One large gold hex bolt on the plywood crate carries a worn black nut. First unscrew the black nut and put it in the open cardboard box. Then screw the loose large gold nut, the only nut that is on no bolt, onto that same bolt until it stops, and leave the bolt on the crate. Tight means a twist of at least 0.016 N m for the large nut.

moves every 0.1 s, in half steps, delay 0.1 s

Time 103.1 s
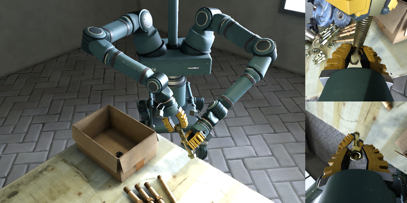C534 R519684471541586471414547519028e433617532 L528704465433541438457547577016e616638540

R500500500544592469500
R500500500546596467500e498506500
R500500500546596467500
R500500500546598467500
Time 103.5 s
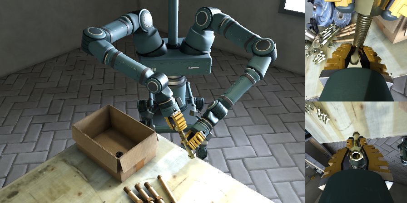C534 R519684471541587471461546580028e433618532 L528703465433541438457547577016e616638540

R500502500546598469500e500504500
R500500500544596469500
R500500500544596469500
R500498500546596467500
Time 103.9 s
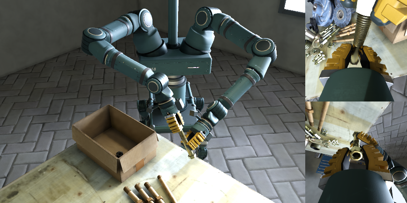C534 R519685471540586470535515592028e433618532 L528704465433541438457547577016e616638541

R500500500546596467500e500504500
R500500500546596467500
R500500500544596467500e498510500
R500498500544594469500
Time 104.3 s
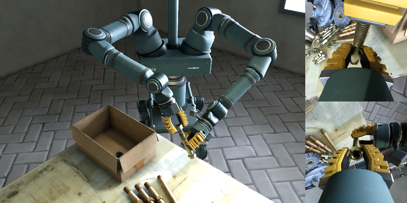C534 R519685471541587471586474543028e433619532 L528704465433541438457547577016e616638540

R500500500546596469500
R500502500546598467500
R500500500544594469500e498504502
R500500502546596467500
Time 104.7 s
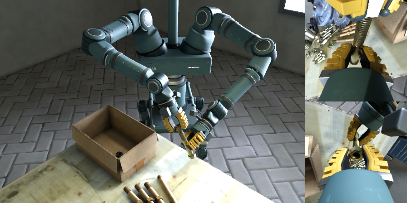C534 R519685471541586470580451466028e433619532 L528704465433541438457547577016e616638540

R500500500546596467500e498506502
R500498500541590470518
R500500500527556481500
hold
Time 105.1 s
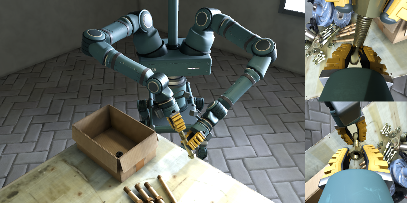C534 R519685471540586470527458413029e432620532 L528704465433541438457547577016e616638540

R500500500502502498500
R500500500498494502500
R500500502481460514500e498506500
R500500502463424527500
